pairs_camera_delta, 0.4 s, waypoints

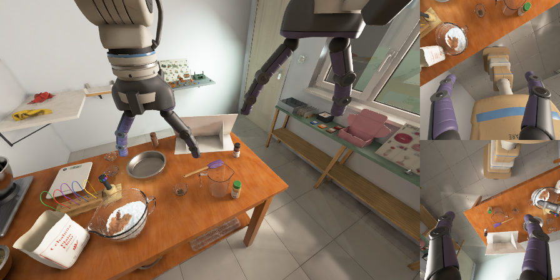R 133 -53 251, 0 79 61, -100 -2 2, 126, tips 0 -74 146, 0 74 147. L -103 23 311, 0 79 61, 100 2 -2, 126, tips 0 75 146, 0 -74 147. Base. Head 1 38. Camera 726, 0 -79 -62

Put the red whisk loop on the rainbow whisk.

R: position x=+1 y=+0 z=+0 rotation rx=+0.0 ry=+0.0 rz=+0.1 index index_x=+0 index_y=+0 index_z=+0 | L: position x=+1 y=+0 z=+0 rotation rx=+0.1 ry=+0.0 rz=+0.1 | base forward=-7 left=+76 turn_left=-5.2
